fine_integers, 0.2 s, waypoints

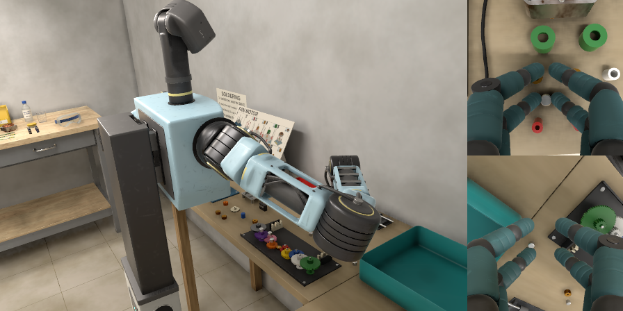R 355 -257 112, 0 0 -100, -71 70 0, 20, tips 19 -19 131, 19 18 131, -19 18 131, -19 -18 131. L 228 660 25, 55 2 -84, 4 -100 0, 3, tips 19 11 130, 19 -9 129, -19 -12 130, -19 15 131. Base. Camera -250 -930 727, 39 85 -36, 89 -45 -8
35536,-25715,11219,12069,-29004,46,2033,1860,-1851,13109,1857,1802,13081,-1857,1830,13055,-1857,-1823,13125,22810,66046,2487,-30019,-670,-8979,317,1878,1085,12994,1857,-851,12928,-1857,-1174,13015,-1857,1456,13081,0,0,0

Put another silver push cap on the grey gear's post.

35542,-25660,11235,12066,-28997,56,2022,1860,-1814,13090,1857,1812,13075,-1857,1814,13023,-1857,-1813,13130,22766,66106,2303,-30006,-656,-8964,669,1878,1285,13094,1857,-1251,13128,-1857,-1274,13115,-1857,1256,13081,-5,8,0
